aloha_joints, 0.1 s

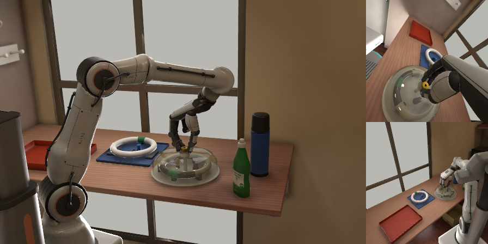R joints 34 17 88 -3 112 -153, 517 -167 871, -1 1 -100, 20 98 1, 20, tips 21 46 177, 34 86 178, 8 87 178, -14 61 79, -31 60 72. Torso joints 278. Base. Camera -749 -806 1433, 85 43 -31, 44 -90 -3
[0.593, 0.288, 1.537, -0.045, 1.960, -2.674, 0.14, 0.021, 0.046, 0.177, 0.034, 0.086, 0.178, 0.008, 0.087, 0.178, -0.014, 0.061, 0.079, -0.031, 0.060, 0.072, 0.278, 0.000, 0.000, 0.000]

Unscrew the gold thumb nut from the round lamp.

[0.629, 0.165, 1.698, 0.156, 1.679, -2.321, 0.19, 0.021, 0.041, 0.176, 0.034, 0.091, 0.178, 0.008, 0.091, 0.178, -0.014, 0.061, 0.080, -0.031, 0.060, 0.074, 0.278, 0.000, 0.000, 0.000]
